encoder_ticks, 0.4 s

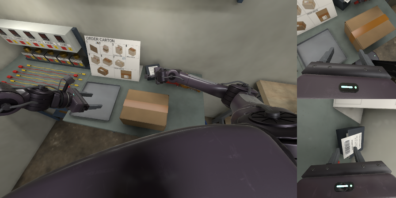R joints 38 45 -61 87 -19 -47 -3, 640 -241 94, 69 -9 -72, 71 -8 70, 44. L joints 108 74 -120 126 -42 5 78, 446 161 248, 27 -53 -81, -89 -45 0, 80. Torso joints 871. Base. Head -17 60. Camera 120 -19 715, 47 -15 -87, -30 -95 0
2483,2560,1356,3041,1830,1513,2013,44,3281,2887,683,3476,1575,2106,2933,80,871,0,0,2048,1851,2732

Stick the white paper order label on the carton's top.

2491,2539,1349,3000,1842,1530,1998,4,3281,2888,683,3477,1575,2106,2933,80,871,0,0,2048,1851,2732
